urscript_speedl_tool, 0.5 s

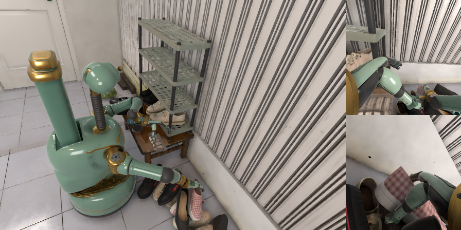R 228 1042 594, 17 98 5, 99 -17 1, 81, tips 13 -14 101, 17 91 103, 3 93 103. L 10 709 715, 53 62 -58, -74 0 -67, 81, tips 13 16 100, 17 -95 101, 3 -94 103. Camera 1150, 6 62 79, 100 -9 0

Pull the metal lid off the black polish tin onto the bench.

speedl(in_tool([0.001, 0.011, -0.010, 0.00, 0.00, 0.00]), a=5) # right
rq_move(1) # right
set_thumb([0.001, -0.001, -0.001]) # right
set_index([0.001, 0.002, 0.001]) # right
set_middle([0.001, 0.001, 0.000]) # right
speedl(in_tool([0.000, 0.000, 0.000, 0.00, 0.00, 0.00]), a=5) # left
rq_move(0) # left
set_thumb([0.000, 0.000, 0.000]) # left
set_index([0.000, 0.000, 0.000]) # left
set_middle([0.000, 0.000, 0.000]) # left
